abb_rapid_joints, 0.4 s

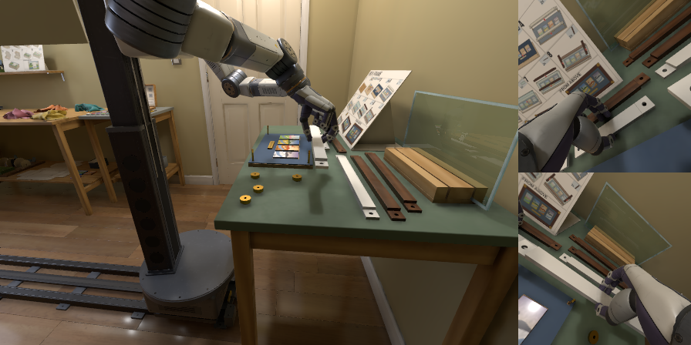R joints 34 59 -63 117 21 -68 75, 492 -273 907, 0 0 -100, 98 -21 0, 21, tips 16 29 124, 23 66 125, 6 65 125, -10 42 56, -22 41 51. L joints 32 6 -48 71 6 -59 36, 607 0 823, 1 1 -100, -98 21 -1, 32, tips 15 -23 124, 24 -70 126, 6 -70 125, -10 -41 66, -21 -39 59. Torso joints 809. Base. Camera 299 -889 1078, 5 92 -40, 100 -6 -3
T_ROB_R: MoveAbsJ [34.3,59.4,-62.8,116.7,20.8,-68.2,74.7], vmax, fine, tool0;
T_ROB_R: g_MoveTo 20.8;
T_ROB_R: Set_thumb [15.6,29.5,123.8];
T_ROB_R: Set_index [23.4,65.5,125.1];
T_ROB_R: Set_middle [6.5,65.1,125.4];
T_ROB_R: Set_ring [-9.7,41.9,56.0];
T_ROB_R: Set_little [-21.8,41.1,51.3];
T_ROB_L: MoveAbsJ [32.5,5.6,-48.1,71.5,5.9,-59.5,35.7], vmax, fine, tool0;
T_ROB_L: g_MoveTo 32.0;
T_ROB_L: Set_thumb [14.9,-23.2,124.3];
T_ROB_L: Set_index [24.0,-70.3,125.8];
T_ROB_L: Set_middle [6.3,-70.1,125.3];
T_ROB_L: Set_ring [-9.9,-40.5,66.1];
T_ROB_L: Set_little [-21.2,-38.7,59.2];
Set_torso [809.4];
Set_base [0.0,0.0,0.0];

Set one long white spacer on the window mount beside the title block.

T_ROB_R: MoveAbsJ [32.5,49.0,-67.1,124.3,11.3,-83.9,82.3], vmax, fine, tool0;
T_ROB_R: g_MoveTo 6.0;
T_ROB_R: Set_thumb [16.6,48.5,117.8];
T_ROB_R: Set_index [22.4,56.5,122.1];
T_ROB_R: Set_middle [6.0,55.0,121.3];
T_ROB_R: Set_ring [-10.7,42.9,56.0];
T_ROB_R: Set_little [-21.2,40.5,52.1];
T_ROB_L: MoveAbsJ [31.8,5.9,-48.1,72.2,5.5,-59.4,36.0], vmax, fine, tool0;
T_ROB_L: Set_thumb [15.0,-23.1,125.1];
T_ROB_L: Set_middle [6.3,-70.5,125.4];
T_ROB_L: Set_ring [-9.9,-40.6,65.6];
T_ROB_L: Set_little [-20.6,-38.8,58.5];
